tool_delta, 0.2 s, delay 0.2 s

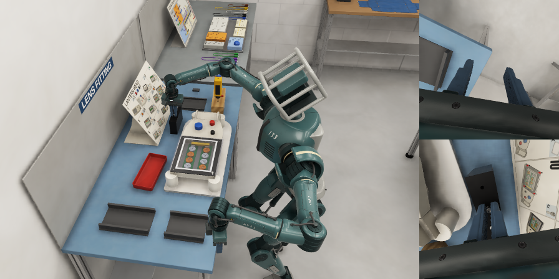R -220 1260 1570, 0 100 0, -99 0 16, 8. L 8 1189 727, -1 100 1, 7 1 -100, 50. Base. Camera 1364, -1 68 73, 100 2 0

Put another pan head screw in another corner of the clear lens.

R511499479500500500492 L500500500 B500500500
